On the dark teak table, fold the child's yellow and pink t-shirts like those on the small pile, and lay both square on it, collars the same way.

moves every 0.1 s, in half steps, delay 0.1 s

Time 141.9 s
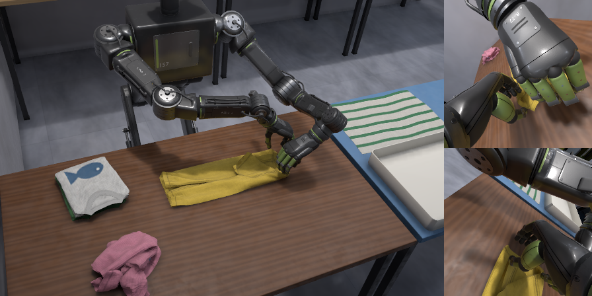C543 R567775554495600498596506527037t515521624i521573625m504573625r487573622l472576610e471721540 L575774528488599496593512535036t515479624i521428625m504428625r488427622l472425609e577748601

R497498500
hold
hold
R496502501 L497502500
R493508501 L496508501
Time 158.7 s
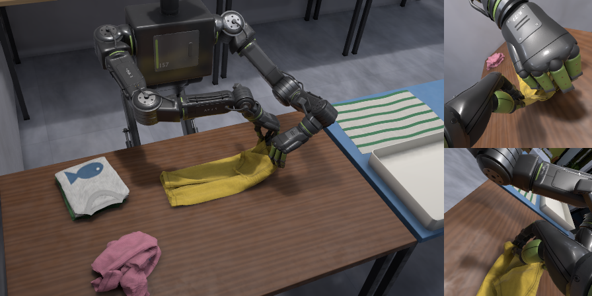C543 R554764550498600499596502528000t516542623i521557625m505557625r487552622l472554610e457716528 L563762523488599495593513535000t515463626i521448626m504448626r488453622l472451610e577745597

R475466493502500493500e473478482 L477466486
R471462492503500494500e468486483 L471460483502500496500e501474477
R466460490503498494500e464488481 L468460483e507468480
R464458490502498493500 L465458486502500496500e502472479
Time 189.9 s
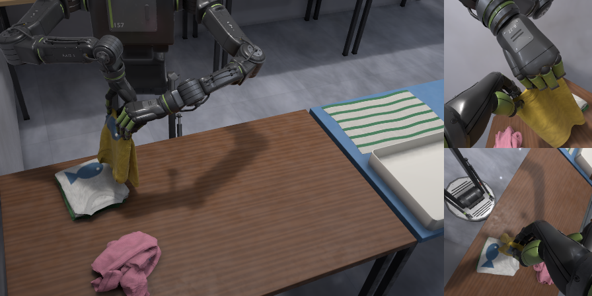C543 R432722523450585484581553526006t516539622i521560624m504561624r488559622l472560609e366678543 L447720502455588486584547527004t515460623i520441626m504440625r488445622l472444609e536698570

R490498480497474503500 L505498493500474500500e515484505
R488498478497476503500 L503498494500472500500
R491500478497476503500 L502498493500472500500
R490500477496476501500 L502498493500474500500
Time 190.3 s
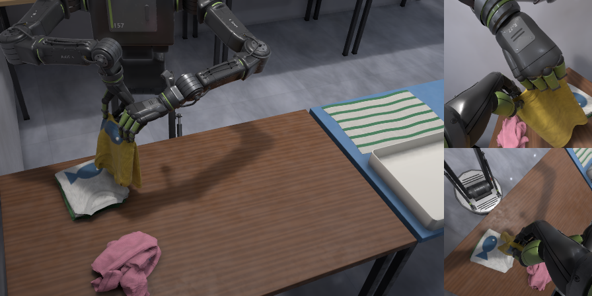C543 R430722517452583472572555541006t516539622i521560624m504561624r488559622l472560609e367677543 L448721499460588476576547545004t515460623i520441626m504440625r488445622l472444609e541692572

R491500476497476503500 L502500496500474500500
R490500474497476503500 L500500494500474500500
R490500474497474503500 L500500494500474500500
R490500471497474503500 L500500494500474500500m500502499
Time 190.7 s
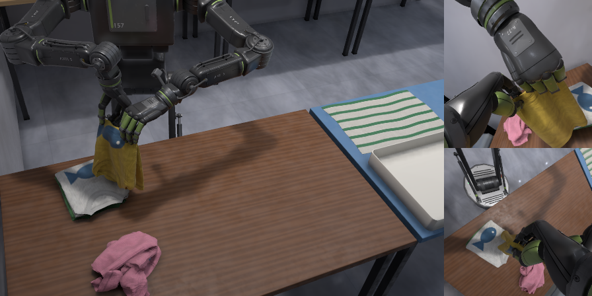C543 R428722510457582462562557553006t516539622i521560624m504561624r488559622l472560609e368677542 L449721497465588469566547559004t515460623i520441626m504440625r488445622l472444609e541692573

R490500471497476503500 L500500494500472500500
R490500471496476501500e504490499 L502500493500472500500
R491500470496476501500 L500500492500472500500
R490500468497476503500 L500500492499472499500
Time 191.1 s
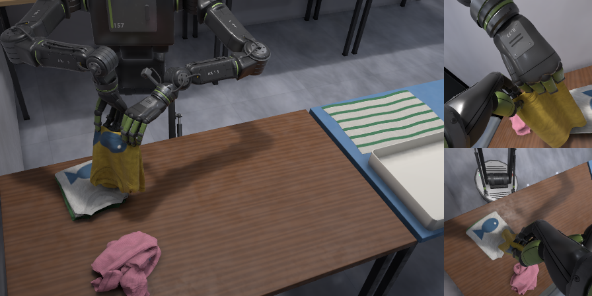C543 R427723504463581454552559562006t516539622i521560624m504561624r488559622l472560609e369676542 L450721495471588463554547570004t515460623i520441626m504441625r488445622l472444609e539698573

R490502468497474503500 L500502492499474499500
R492502467496474501500 L502502490500474500500
R490502466496476501500 L502502490500474500500
R490502466494476503500 L498502491497474500500e472516487
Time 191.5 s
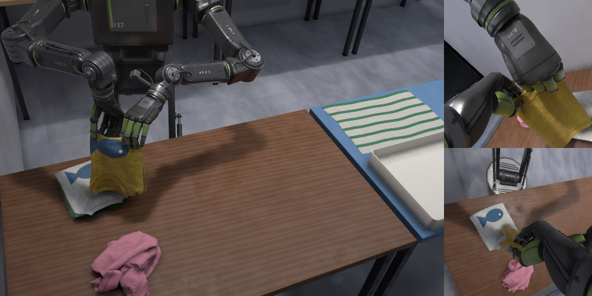C543 R425723496471579446538561570006t516539622i521560624m504561624r488559622l472560609e370675542 L450722492479588458538547580004t515460623i520441626m504441625r488445622l472444609e534704572

R489502464493474501500 L495502488496474498500
R489504461493474501500 L492504488497474500500
R488506460493474501500 L489504485497474500500
R489508458493474501500 L487506482497472500500
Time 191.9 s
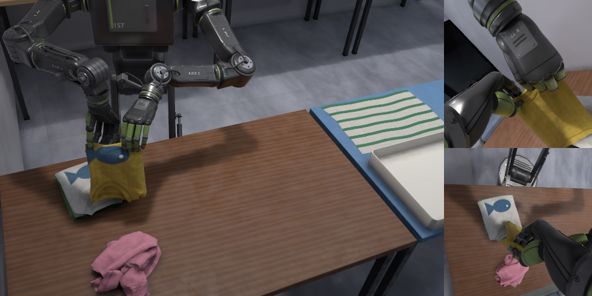C543 R424724487481577439523564573006t516539622i521560624m504561624r488559622l472560609e371676542 L450723489487587453522549585004t515460623i520441626m504441624r488445622l472444609e528708569

R489508458493474501500r500498499 L484506482497474500500
R491508457493474501500 L482508484499474499500
R492506456493476501500 L481508482499474499500
R491506457493478501500 L482506484497476500500
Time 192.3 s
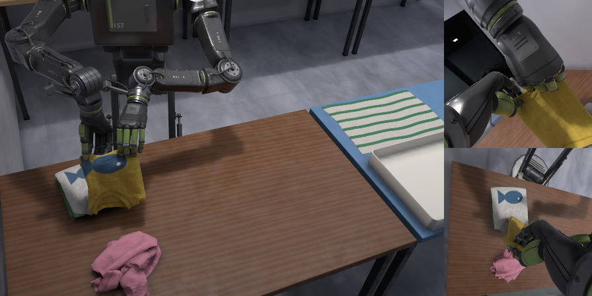C543 R422726477494574433508568573006t516539622i521560624m504561624r488559622l472560609e373676542 L447725485497587450504550587004t515460623i520441626m504441624r488445622l472444609e516711566

R492506461493478501500 L484506485497478500500
R496504471496484501500 L488504490497484500500
R497500481497490500500 L492502494497490500500
R498498491
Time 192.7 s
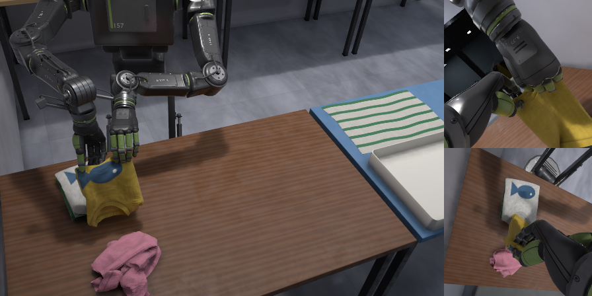C543 R421728468504571430495570571006t516539622i521560624m504561624r488559622l472560609e376677541 L444727480506586449490551585004t515460623i520441626m504441624r488445622l472444609e504713563

L500498503500498500500
R500498503499500501500 Li500509497
Lt501491497
hold
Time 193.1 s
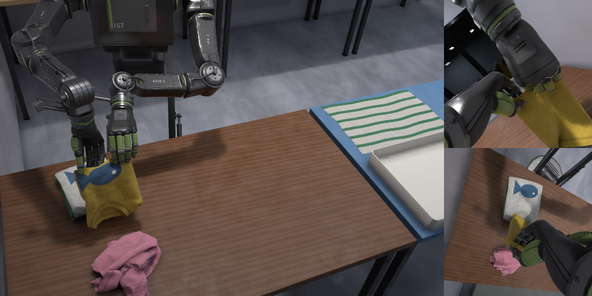C543 R421728467506571429494571570006t516539622i521560624m504561624r488559622l472560609e376677542 L443727480507586449488551585004t515460623i521441626m504441624r488445622l472444609e504713563

hold
hold
hold
hold
hold
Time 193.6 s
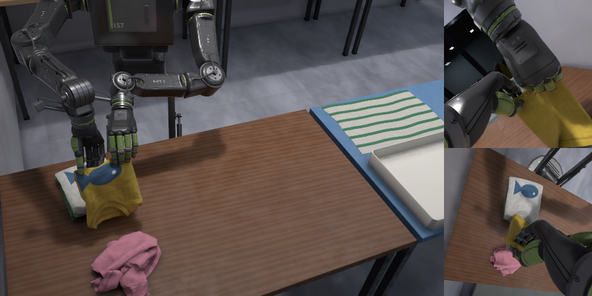C543 R421728467505571429494571570006t516539622i521560624m504561624r488559622l472560609e376677542 L443727480507586449488551585004t516460623i521441626m504441624r488445622l472444609e504713563

hold
hold
hold
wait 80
R501488501 L501488501
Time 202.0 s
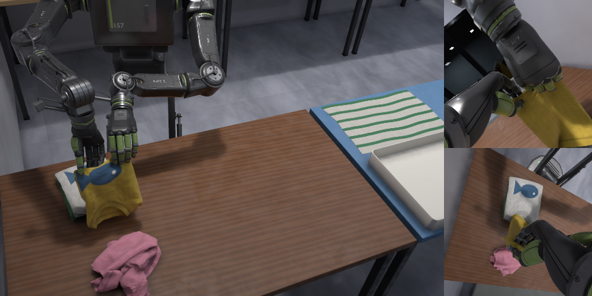C543 R421728467505571429494571570006t516539622i521560624m504561624r488559622l472560609e376677542 L443727480507586449488551585004t516460623i521441626m504441624r488445622l472444609e504713563

R501478501497500500500 L501480501e502484493
R503470500496500498500 L503470500
R503468497494502500500 L504466499
R504472496494502500500 L506470495
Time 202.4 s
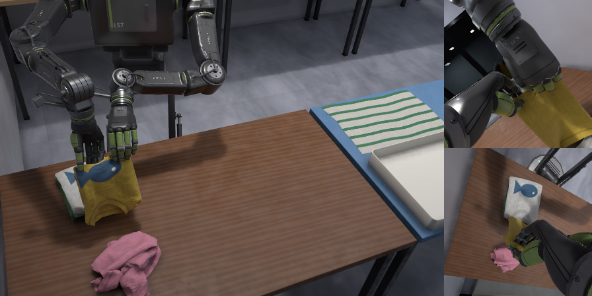C543 R421724467506569428494572569006t516539622i521560624m504561624r488559622l472560609e376675541 L444723479506586449488552585004t516460623i521441626m504441624r488445622l472444609e504710562

R507478493493500498500 L509478492
R509488489492500500500 L512486489
R510496488492500500500 L510494488
R508502490494500500500 L509502489
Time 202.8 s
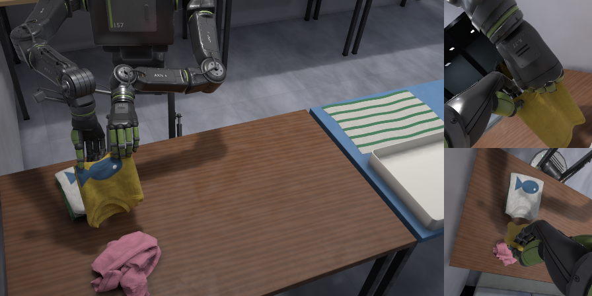C543 R423720464506565425494576565006t516539622i521560624m504561624r488559622l472560609e377674541 L445719477506586449488551585004t516460623i521441626m504441624r488445622l472444609e504708561

R505504493494500500500e513498499 L507504493e499500499
R503502497 L504502499e501498499
L501500501
hold
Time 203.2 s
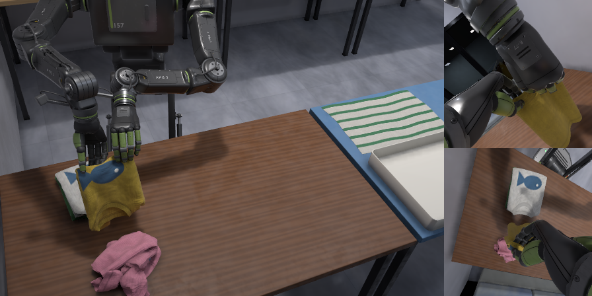C543 R424721462506563423494578563006t516539622i521560624m504561624r488559622l472560609e378673541 L446720475507586449488551585004t516460623i521441626m504441624r488445622l472444609e505708561

hold
hold
hold
hold
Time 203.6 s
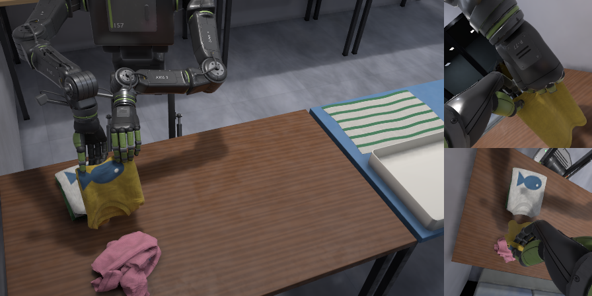C543 R424721462506563423494578563006t516539622i521560624m504561624r488559622l472560609e378673541 L446720475507586449488551585004t516460623i521441626m504441624r488445622l472444609e505708561

hold
hold
hold
hold
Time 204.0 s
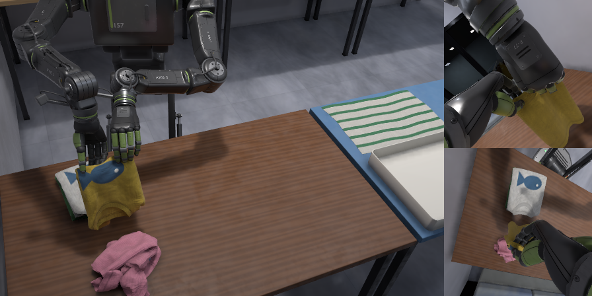C543 R424721462506563423494578563006t516539622i521560624m504561624r488559622l472560609e378673541 L446720475506586449488551585004t516460623i521441626m504441624r488445622l472444609e505708561

hold
hold
hold
R500498503
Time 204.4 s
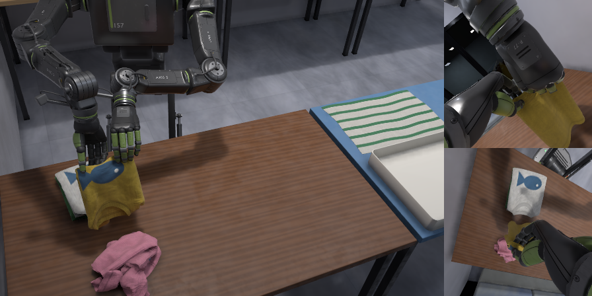C543 R424721462506563423494578563006t516539622i521560624m504561624r488559622l472560609e378673541 L446720475506586449488551585004t516460623i521441626m504441624r488445622l472444609e505708561

hold
hold
hold
hold
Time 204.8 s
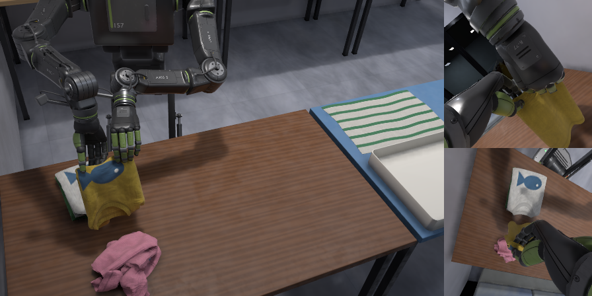C543 R424721462506563423494578563006t516539622i521560624m504561624r488559622l472560609e378673541 L446720475506586449488551585004t516460623i521441626m504441624r488445622l472444609e505708561

hold
hold
hold
hold
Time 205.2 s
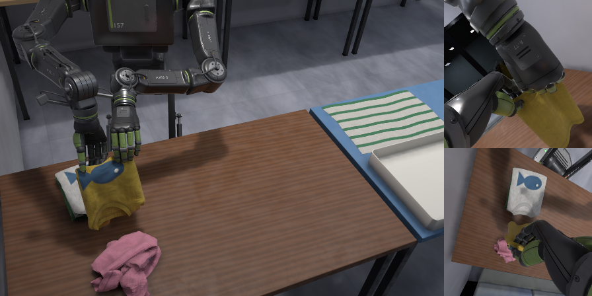C543 R424721462506563423494578563006t516539622i521560624m504561624r488559622l472560609e378673541 L446720475506586449488551585004t516460623i521441626m504441624r488445622l472444609e505708561

R499504501 L500504503
R497512503503502500500 L498512504
R494520505 L495520507
R493524507503500500500 L494524508
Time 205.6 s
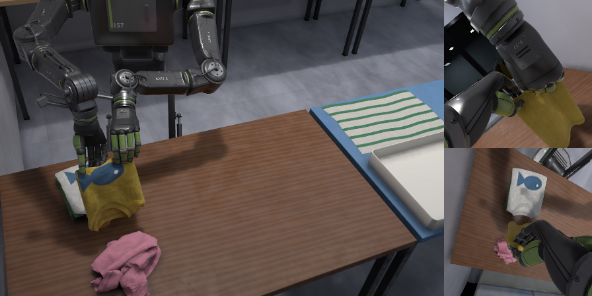C543 R423724463506564423495577564006t516539622i521560624m504561624r488559622l472560609e378675541 L446723475506586449488551585004t516460623i521441626m504441624r488445622l472444609e504709561

R488524511504500502500 L490524512
R485520516506500500500 L486522518
R482514525507500499500 L485514525
R482508530508500500500 L481510533
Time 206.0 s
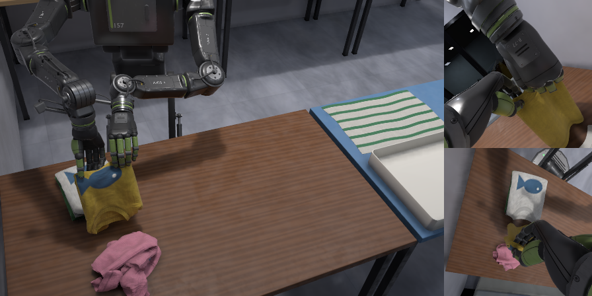C543 R420729466506567426494574567006t516539622i521560624m504561624r488559622l472560609e374678542 L443728478507586449488551585004t516460623i521441626m504441624r488445622l472444609e503712563

R480508534507500502500 L481510536
R481510536508500500500 L481510536
R481512533508500500500 L483512535e493508504
R482512530508500500500 L481514533503500500500
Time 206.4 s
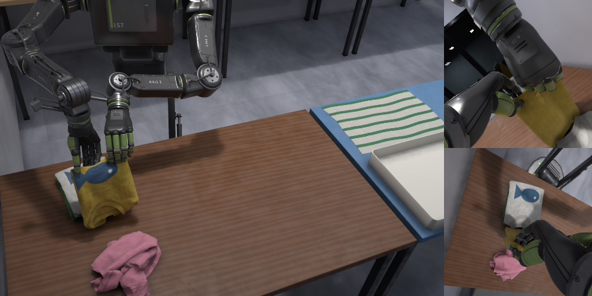C543 R416732472506571430494570571006t516539622i521560624m504561624r488559622l472560609e369679542 L439731485506586449488552585004t516460623i521441626m504441624r488445622l472444609e502715564

R482512530507500502500 L484514530
R483514529507498502500 L484516530
R483516529506498500500 L484518530503500500500
R485518528506500500500 L483518529
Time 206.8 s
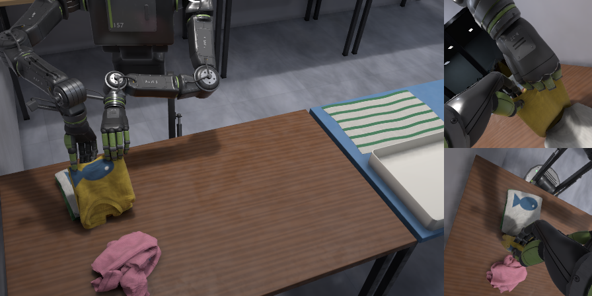C543 R412736478506575434492566574006t516539622i521560624m504560624r488559622l472560609e363681544 L435735491507586450488550586004t516460623i521441626m504441624r488445622l472444609e500718566

R485518528506500500500 L485518528
R485518528507498499500e484506504 L486520526503500500500
R486520526506498500500e483502505 L486520526
R486520526506500500500e486510505 L487522528503500500500
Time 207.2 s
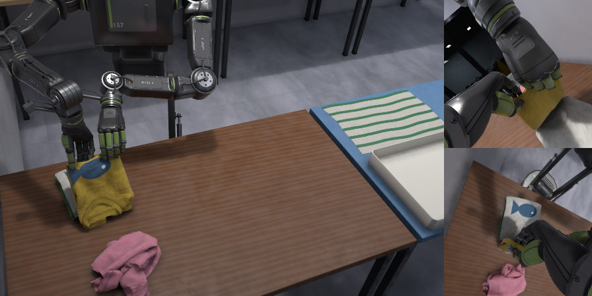C543 R409740484507578437491563577006t516539622i521560624m504560624r488559622l472560609e358683545 L431739496506587452488549587004t516460623i521441626m504441624r488445622l472444609e498721567

R487522528506498500500e488516505 L487522528503500500500
R486522526506498500500e488514505 L486520526
R486524523506498500500e490512504 L488526525503500500500
R488524522506500500500t500505499 L489526524
